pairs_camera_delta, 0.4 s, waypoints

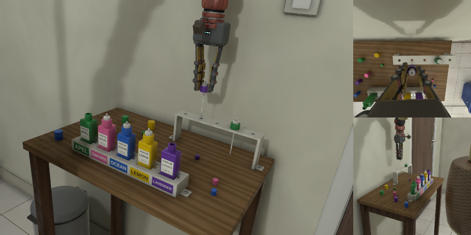R 85 -100 852, -8 92 38, 87 25 -42, 25. Base. Camera 433, 9 -92 -38

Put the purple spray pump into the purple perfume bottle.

position x=-22 y=-18 z=-80 rotation rx=+3.1 ry=-35.1 rz=-13.7 grip=-10
